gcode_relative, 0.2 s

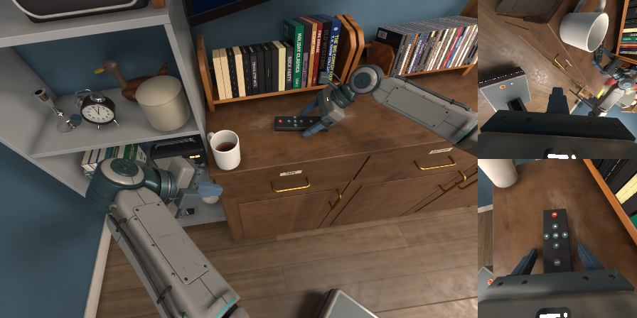R 655 -438 16, 52 34 -78, 55 -83 0, 82. L 687 -51 124, -31 -62 -73, -1 -76 65, 0. Camera 479 76 577, 39 -41 -83, -79 -61 -8

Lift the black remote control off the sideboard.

T1 G91 G1 X0.0 Y-0.1 Z0.0 A0.1 B0.0 C0.4 S41.9
